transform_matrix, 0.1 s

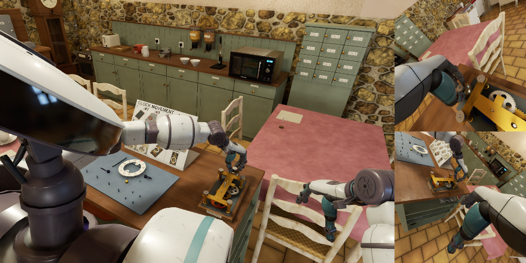R 495 -456 250, -1 0 -100, 87 50 -1, 119, tips 21 -14 152, 30 130 154, 6 130 155. L 843 -161 95, 2 -1 -100, -73 68 -2, 24, tips 17 -37 152, 35 -83 155, 8 -80 154. Base. Camera -108 -245 837, 83 25 -50, 30 -95 3
right matrix: -0.498 0.867 -0.005 0.495 0.867 0.498 -0.003 -0.456 0.000 -0.006 -1.000 0.250; gripper: 0.119; thumb: 0.021 -0.014 0.152; index: 0.030 0.130 0.154; middle: 0.006 0.130 0.155
left matrix: -0.680 -0.733 0.017 0.843 -0.733 0.680 -0.014 -0.161 -0.001 -0.022 -1.000 0.095; gripper: 0.024; thumb: 0.017 -0.037 0.152; index: 0.035 -0.083 0.155; middle: 0.008 -0.080 0.154
base: 0.000 0.000 0.000

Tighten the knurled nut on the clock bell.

right matrix: -0.498 0.867 -0.004 0.495 0.867 0.498 -0.004 -0.456 -0.001 -0.006 -1.000 0.251
left matrix: -0.436 -0.899 0.029 0.844 -0.900 0.436 -0.007 -0.162 -0.006 -0.029 -1.000 0.096; gripper: 0.029; thumb: 0.021 -0.034 0.153; index: 0.034 -0.083 0.154; middle: 0.009 -0.082 0.154
